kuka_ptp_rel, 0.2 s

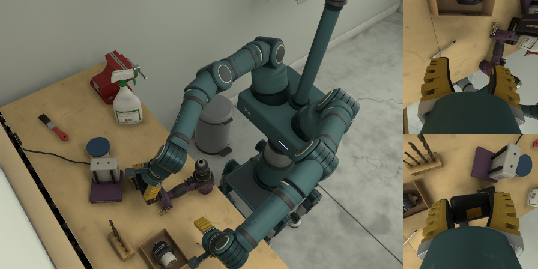R joints -16 72 29 37 -75 85 46, 749 1 188, 32 -38 -87, -20 -92 33, 64. L joints 16 58 7 49 10 82 -20, 685 238 127, -9 -60 -79, -10 -79 61, 65. Torso joints 222. Camera 998 565 1234, -39 -46 -80, -79 61 3

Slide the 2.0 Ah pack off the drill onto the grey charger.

R: PTP_REL {A1 0.46, A2 -2.18, A3 0.31, A4 0.26, A5 -0.10, A6 -2.28, A7 -5.91}
R: GRIP(54.0)
L: PTP_REL {A1 -0.05, A2 0.06, A3 -0.01, A4 -0.09, A5 -0.01, A6 0.02, A7 0.05}
L: GRIP(63.4)
